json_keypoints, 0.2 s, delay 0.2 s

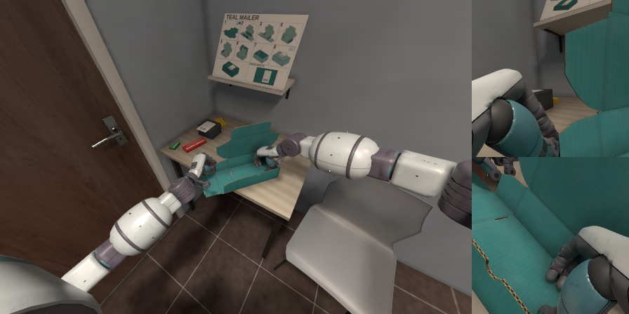R 789 58 802, 0 1 -100, 50 87 1, 37, tips 21 33 151, 29 92 154, 6 89 154. L 718 312 824, 70 -26 -67, -70 -45 -56, 0, tips 21 -46 154, 26 -62 154, 9 -54 91. Base. Head 18 44. Camera 198 24 1426, 69 22 -69, 30 -95 0
{"right": {"points": [788.3, 56.7, 921.8, 774.4, 33.6, 801.4, 802.9, 83.1, 802.2], "thumb": [21.1, 33.1, 151.1], "index": [29.4, 92.4, 153.8], "middle": [6.1, 88.9, 153.8]}, "left": {"points": [634.2, 343.0, 904.2, 710.9, 307.7, 818.4, 724.8, 316.7, 829.5], "thumb": [21.1, -46.0, 153.6], "index": [25.5, -62.1, 154.3], "middle": [8.6, -54.2, 91.2]}, "base": [0.0, 0.0, 0.000], "head": [0.306, 0.764]}

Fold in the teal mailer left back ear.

{"right": {"points": [787.2, 55.0, 893.8, 769.5, 24.3, 774.5, 802.2, 81.2, 773.1], "thumb": [21.6, 25.9, 152.8], "index": [29.5, 91.0, 154.4], "middle": [5.3, 91.0, 154.3]}, "left": {"points": [650.3, 326.6, 901.6, 726.5, 291.2, 815.4, 740.7, 300.2, 826.6], "thumb": [21.1, -49.2, 152.8], "index": [25.6, -64.0, 155.2], "middle": [8.6, -54.1, 91.0]}}
